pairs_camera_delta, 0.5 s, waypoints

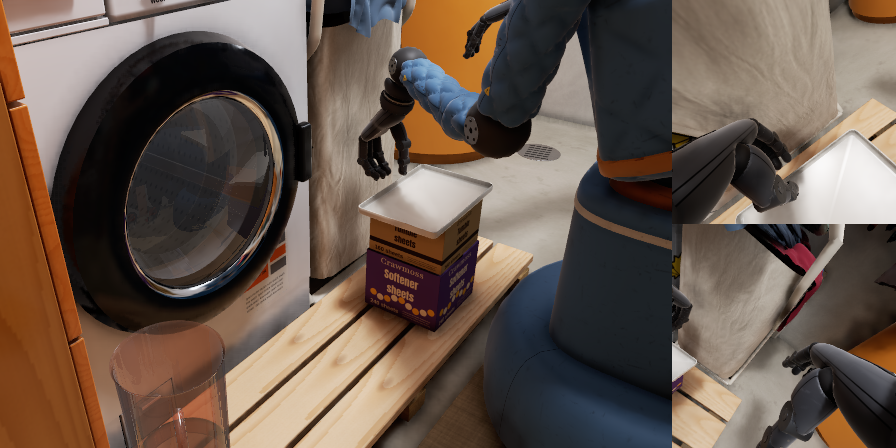R 343 -363 1392, -1 87 50, -81 -30 51, 96, tips 17 -13 122, 29 106 123, 6 107 125, -18 107 121. L 115 -112 1303, 27 92 29, 75 -1 -66, 26, tips 17 -25 123, 25 -68 125, 6 -68 124, -15 -69 121. Camera 891, 1 -87 -50

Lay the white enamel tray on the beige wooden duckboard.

R: position x=+0 y=+0 z=+0 rotation rx=+0.0 ry=-0.1 rz=+0.1 index index_x=+0 index_y=+0 index_z=+0 middle middle_x=+0 middle_y=+0 middle_z=+0 ring ring_x=+0 ring_y=+0 ring_z=+0 | L: position x=-1 y=+31 z=+18 rotation rx=+0.3 ry=-0.4 rz=-0.2 grip=+1 thumb thumb_x=+0 thumb_y=+0 thumb_z=+0 index index_x=+0 index_y=+0 index_z=+0 middle middle_x=+0 middle_y=+0 middle_z=+0 ring ring_x=+0 ring_y=+0 ring_z=+0
